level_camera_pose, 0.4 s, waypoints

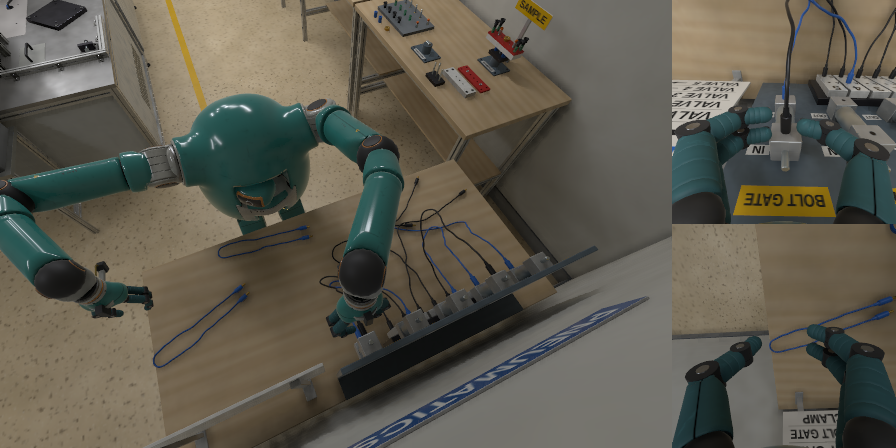R -509 798 174, 0 100 -1, 92 0 40, 50, tips 0 -34 146, 12 33 147, -12 33 147. L 62 675 119, 6 99 -14, 93 0 38, 24, tips 0 21 130, 12 -19 131, -12 -20 131. Base. Camera 974, 2 88 47, 100 -2 0
R373700294500600499592500540050t500500500i500500500m500500500 L515669280506599486593500538024t500500500i500500500m500500500 B500500500

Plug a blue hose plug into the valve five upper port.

L495665290509599488579500562027t500501500i500498500m500498500
